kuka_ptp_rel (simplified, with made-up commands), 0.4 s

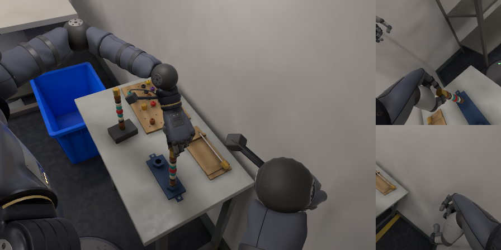R joints 132 82 -106 113 -94 79 -148, 478 -391 385, 0 0 -100, 100 0 0, 21, tips 16 22 106, 17 73 107, 6 44 74, -10 40 66, -22 39 59. L joints 91 21 -93 94 111 -56 -37, 460 -66 222, 2 1 -100, 24 97 1, 6, tips 18 -32 125, 15 -61 125, 6 -45 63, -10 -43 56, -22 -42 51. Torso joints 726. Base. Camera 143 -465 895, 45 50 -74, 78 -62 6

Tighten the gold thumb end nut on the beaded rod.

R: PTP_REL {A1 -0.08, A2 0.13, A3 -0.06, A4 0.17, A5 -0.12, A6 -0.12, A7 0.06}
R: GRIP(21.1)
L: PTP_REL {A1 -1.72, A2 -3.02, A3 2.21, A4 -5.70, A5 4.91, A6 -7.82, A7 -13.98}
L: GRIP(0.0)
SET_torso({t1 1.3})
